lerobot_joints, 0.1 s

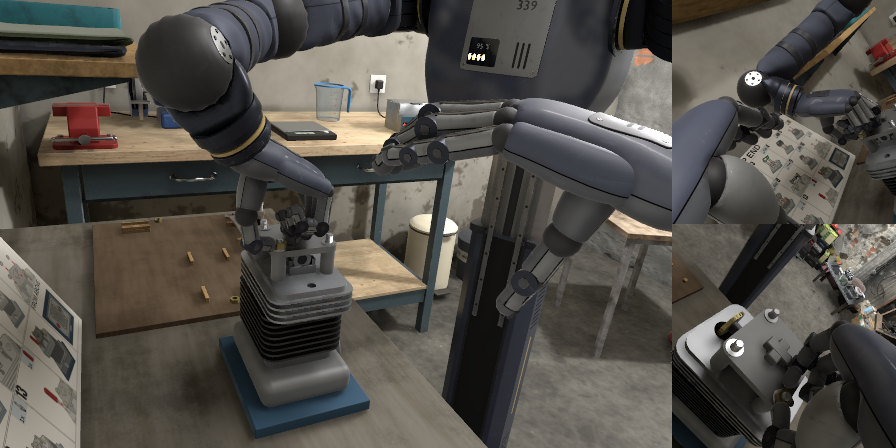R joints 80 0 -87 38 111 -109 -129, 543 -21 1054, -1 2 -100, -99 17 2, 6, tips 18 32 106, 18 62 108, 7 44 74, -10 40 66, -21 39 59. L joints 52 36 -27 64 120 -87 -74, 594 197 1165, 3 -65 -76, -4 76 -65, 96, tips 15 12 123, 21 -106 124, 4 -107 125, -13 -107 121, -28 -103 103. Torso joints 835. Base. Camera 895 335 1286, -72 -58 -36, -65 76 7
{"right_j1.pos": 80.3, "right_j2.pos": -0.3, "right_j3.pos": -86.6, "right_j4.pos": 37.7, "right_j5.pos": 110.7, "right_j6.pos": -108.9, "right_j7.pos": -129.1, "right_grip.pos": 6, "right_thumb_x.pos": 17.9, "right_thumb_y.pos": 32.0, "right_thumb_z.pos": 106.4, "right_index_x.pos": 18.1, "right_index_y.pos": 61.9, "right_index_z.pos": 107.9, "right_middle_x.pos": 6.7, "right_middle_y.pos": 43.6, "right_middle_z.pos": 74.1, "right_ring_x.pos": -9.8, "right_ring_y.pos": 40.1, "right_ring_z.pos": 65.6, "right_little_x.pos": -21.2, "right_little_y.pos": 39.3, "right_little_z.pos": 59.2, "left_j1.pos": 51.7, "left_j2.pos": 35.6, "left_j3.pos": -26.6, "left_j4.pos": 63.9, "left_j5.pos": 120.1, "left_j6.pos": -86.9, "left_j7.pos": -73.7, "left_grip.pos": 100, "left_thumb_x.pos": 15.3, "left_thumb_y.pos": 12.4, "left_thumb_z.pos": 122.9, "left_index_x.pos": 21.3, "left_index_y.pos": -105.8, "left_index_z.pos": 124.2, "left_middle_x.pos": 4.4, "left_middle_y.pos": -106.6, "left_middle_z.pos": 125.0, "left_ring_x.pos": -12.6, "left_ring_y.pos": -106.9, "left_ring_z.pos": 121.5, "left_little_x.pos": -27.9, "left_little_y.pos": -103.0, "left_little_z.pos": 103.0, "t1.pos": 834.9, "forward.pos": 0.0, "left.pos": 0.0, "turn_left.pos": 0.0}

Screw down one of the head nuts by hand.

{"right_j1.pos": 80.8, "right_j2.pos": -2.0, "right_j3.pos": -87.8, "right_j4.pos": 36.4, "right_j5.pos": 108.4, "right_j6.pos": -111.2, "right_j7.pos": -134.4, "right_grip.pos": 2, "right_thumb_x.pos": 17.9, "right_thumb_y.pos": 36.0, "right_thumb_z.pos": 104.4, "right_index_x.pos": 18.1, "right_index_y.pos": 57.9, "right_index_z.pos": 105.9, "right_middle_x.pos": 6.7, "right_middle_y.pos": 43.6, "right_middle_z.pos": 72.1, "right_ring_x.pos": -9.8, "right_ring_y.pos": 39.6, "right_ring_z.pos": 65.4, "right_little_x.pos": -21.2, "right_little_y.pos": 39.3, "right_little_z.pos": 58.2, "left_j1.pos": 51.7, "left_j2.pos": 35.6, "left_j3.pos": -26.6, "left_j4.pos": 64.1, "left_j5.pos": 120.0, "left_j6.pos": -86.7, "left_j7.pos": -73.5, "left_grip.pos": 100, "left_thumb_x.pos": 15.8, "left_thumb_y.pos": 11.6, "left_thumb_z.pos": 123.5, "left_index_x.pos": 21.3, "left_index_y.pos": -106.0, "left_index_z.pos": 124.3, "left_middle_x.pos": 3.9, "left_middle_y.pos": -106.0, "left_middle_z.pos": 125.4, "left_ring_x.pos": -12.6, "left_ring_y.pos": -106.9, "left_ring_z.pos": 121.5, "left_little_x.pos": -28.1, "left_little_y.pos": -104.7, "left_little_z.pos": 102.5, "t1.pos": 834.9, "forward.pos": 0.0, "left.pos": 0.0, "turn_left.pos": 0.0}
